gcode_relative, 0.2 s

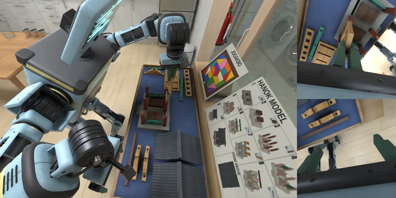R 402 -363 1029, 0 0 -100, -1 -100 0, 110. L 516 68 1077, 0 1 -100, -92 -39 0, 7. Base. Camera 549 -438 1506, -18 62 -76, 96 27 -1

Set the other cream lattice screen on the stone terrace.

T2 G91 G1 X2.1 Y-36.6 Z0.7 A0.1 B0.4 C-7.3 S0.0
